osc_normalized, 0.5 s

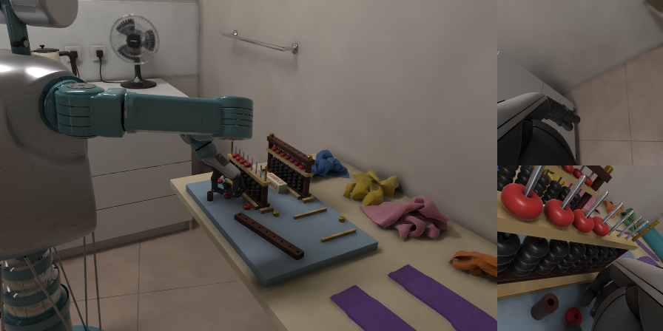R 459 -304 830, 0 0 -100, 19 -98 0, 15, tips 17 26 107, 17 68 108, 6 44 74. L 317 345 825, -14 -1 -99, -99 0 14, 96, tips 15 12 123, 21 -106 124, 4 -106 125. Base. Camera -330 -959 1385, 74 54 -40, 61 -79 4

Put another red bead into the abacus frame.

[0.004, -0.001, -0.053, 0.000, 0.000, 0.000, 0.81, 0.006, -0.019, 0.000, 0.004, 0.003, 0.000, 0.000, 0.000, 0.000, 0.000, 0.000, 0.000, 0.000, 0.000, 0.000, -1.00, 0.000, 0.000, 0.000, 0.000, 0.000, 0.000, 0.000, 0.000, 0.000, 0.000, 0.000, 0.000]
